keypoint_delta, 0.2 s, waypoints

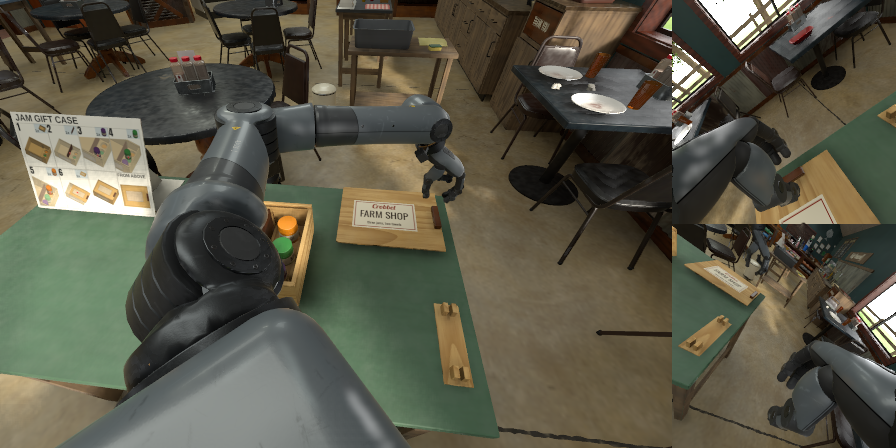R 446 416 -7, 0 100 -1, 29 1 96, 36, tips 17 21 123, 26 73 125, 6 73 125, -13 40 66. L 264 467 523, -8 100 -1, -99 -8 7, 35, tips 17 -21 124, 26 -73 124, 6 -73 125, -13 -40 67. Base. Head 52 48. Camera 640, 0 74 67, 100 0 0

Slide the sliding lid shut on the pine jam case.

R500500499501500505499500496t500500500i500500500m500500500r500500500 L539527537486496507494502503t500500500i500500500m500500500r500500500 B500500500
